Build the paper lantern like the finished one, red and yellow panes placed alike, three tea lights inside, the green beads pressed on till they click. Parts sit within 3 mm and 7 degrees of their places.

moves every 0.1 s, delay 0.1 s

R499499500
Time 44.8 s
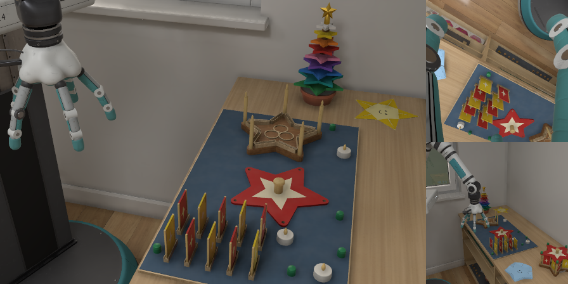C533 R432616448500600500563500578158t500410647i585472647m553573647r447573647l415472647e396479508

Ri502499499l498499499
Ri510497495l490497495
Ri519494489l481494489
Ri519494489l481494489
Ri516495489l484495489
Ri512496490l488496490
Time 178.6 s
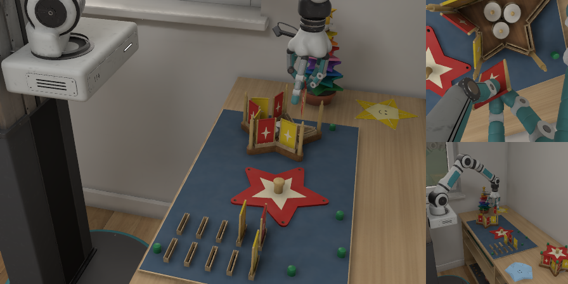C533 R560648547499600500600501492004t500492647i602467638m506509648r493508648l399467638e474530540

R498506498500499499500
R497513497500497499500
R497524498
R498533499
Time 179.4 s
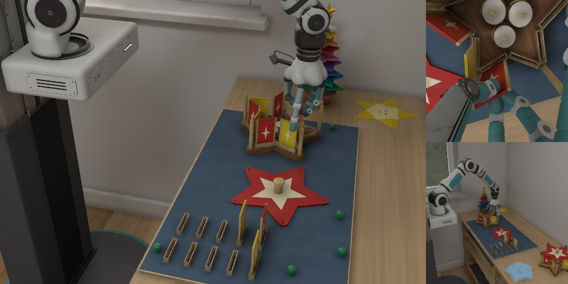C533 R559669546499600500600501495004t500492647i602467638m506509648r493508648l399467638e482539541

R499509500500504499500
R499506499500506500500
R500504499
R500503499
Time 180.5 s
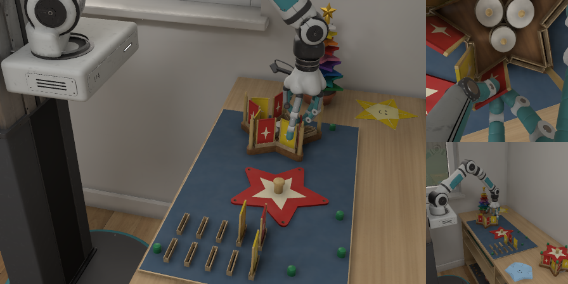C533 R559673546500600500599500489006t500491647i602467638m507509648r492509648l399467638e484541541

Rt500499500m501501500r499501500
Rt500497500m502502500r498502500
Rm501502500r499502500
Ri504499497r500501500l496499497
Ri507498494m499500499r501500499l492498494
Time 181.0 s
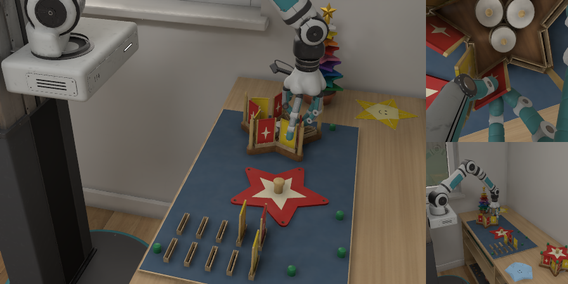C533 R559673546500600500599500489011t500488647i602467638m508511648r491511648l398467638e484541541

Rt500499499i509497493l492497494
Rt500496499m501502499r499502499l493498495
Ri505498496l495498496
Rt500497500
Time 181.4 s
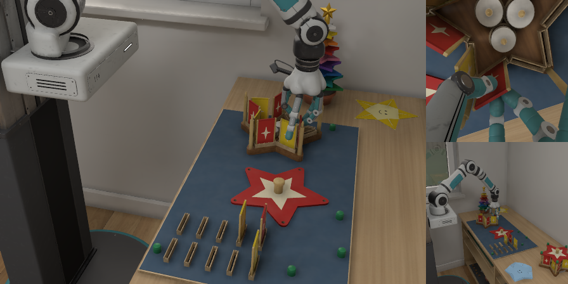C533 R559673546500600500599500489014t500485646i611464631m508512647r491512646l389464631e484541541

Rm501501500
Ri501500499
hold
hold
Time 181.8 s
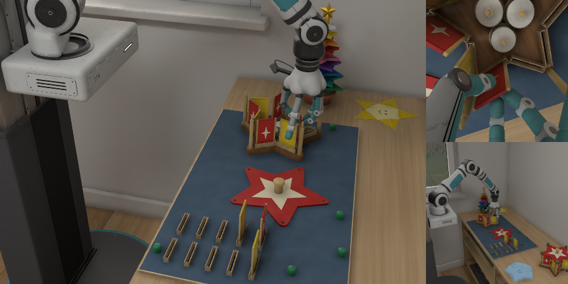C533 R559673546500600500599500489016t500484646i612464630m509513647r490513647l388463630e484541541

hold
hold
R498499499
hold
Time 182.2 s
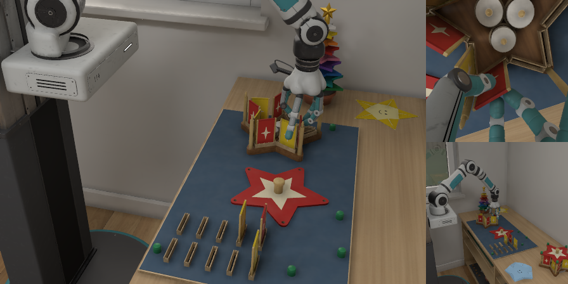C533 R559673546500600500599500489016t500484646i612464629m509513647r490513647l388463630e484541541

hold
R499498499
hold
R499497499
R499488499
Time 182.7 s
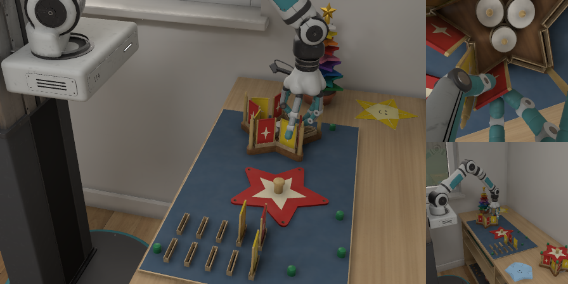C533 R559673546500600500599500489016t500484646i612464629m509513647r490513647l388463630e484541541

R498477497500501499500
R492470486
R486471474500502500500
R481477463501502501500
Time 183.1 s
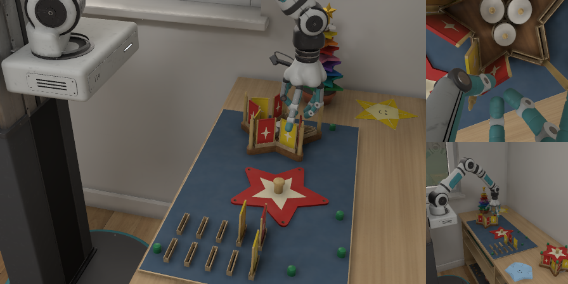C533 R557663542501600500599499488016t500484646i612464629m509513647r490513647l388463630e478533538

R478484457500502501500
R476489454500502500500
R476492453500503500500
R476495453
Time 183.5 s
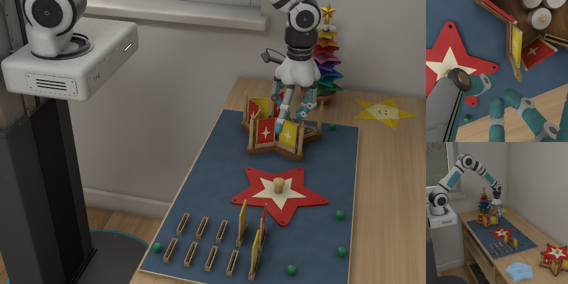C533 R548657524501600501599500485016t500484646i612464629m509513647r490513647l388463630e471526529

R476497453499502501500
R476498453499502500500
R476498453500502500500
R475499453500502501500
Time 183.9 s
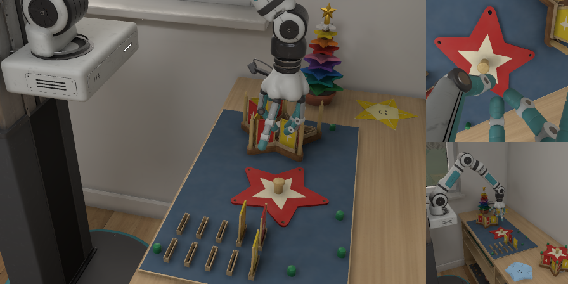C533 R538656504500600501598500481016t500484646i612464629m509513647r490513647l388463630e465523521

R475501453499503501500
R475502453499503500500
R476503453
R476505454500502500500
